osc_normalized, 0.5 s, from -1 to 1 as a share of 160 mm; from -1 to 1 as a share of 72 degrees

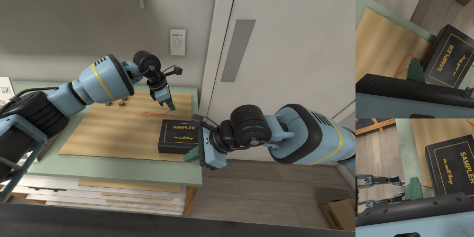R 355 -14 987, 0 59 -81, 100 0 0, 0. L 579 57 994, 9 -35 -93, -97 -26 0, 0. Base. Head 4 47. Camera 157 5 1380, 68 5 -73, 7 -100 0

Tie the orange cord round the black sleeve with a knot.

[0.000, 0.000, 0.000, 0.000, 0.000, 0.000, 1.00, -0.469, -0.194, -0.006, -0.014, 0.000, -0.183, 1.00, 0.000, 0.000, 0.000, 0.000, 0.000]
